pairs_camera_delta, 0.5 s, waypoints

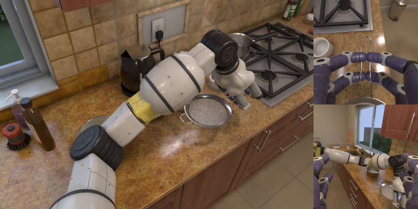R 436 -68 525, -100 3 5, 1 -77 64, 202, tips 29 -117 235, 29 116 235, -29 116 235, -29 -116 235. L 341 -35 1007, 46 41 79, 49 62 -61, 0, tips 30 12 210, 29 -9 210, -29 -11 211, -29 11 211. Camera 812, 1 -71 -70

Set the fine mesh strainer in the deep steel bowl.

R: position x=+0 y=+0 z=+0 | L: position x=-92 y=+2 z=-64 rotation rx=-0.6 ry=+5.6 rz=+6.6 thumb thumb_x=+0 thumb_y=-6 thumb_z=-3 index index_x=+0 index_y=+9 index_z=-5 middle middle_x=+0 middle_y=+11 middle_z=-6 ring ring_x=+0 ring_y=-11 ring_z=-6
